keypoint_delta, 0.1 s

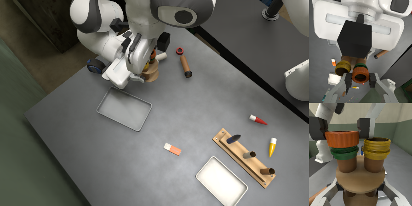R -41 571 322, 82 0 -57, -57 0 -82, 58. L -29 484 335, 0 100 0, 40 0 92, 31. Camera 1591, -3 94 34, 100 4 0

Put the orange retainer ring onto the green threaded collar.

R500499500498502496503501503 L500500500505500514493500486
